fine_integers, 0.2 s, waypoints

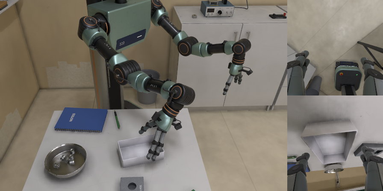R 631 -424 781, -24 -52 -82, 84 -53 9, 126, tips 0 -75 146, 12 74 147, -12 74 147. L 656 237 732, 0 0 -100, 0 -100 0, 126, tips 0 75 145, 12 -74 147, -12 -74 147. Camera 1080 -928 1488, -55 60 -58, 73 68 0
63077,-42367,78109,23726,12674,-6778,12610,0,-7522,14554,1152,7412,14685,-1151,7367,14674,65605,23743,73156,-31401,-2,34,12610,0,7515,14544,1151,-7410,14652,-1151,-7410,14652

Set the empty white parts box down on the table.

63422,-42540,82138,23452,12564,-7263,12610,0,-7511,14559,1151,7403,14692,-1151,7358,14681,65605,23727,73158,-31406,-2,16,12610,0,7516,14543,1151,-7410,14652,-1151,-7410,14652
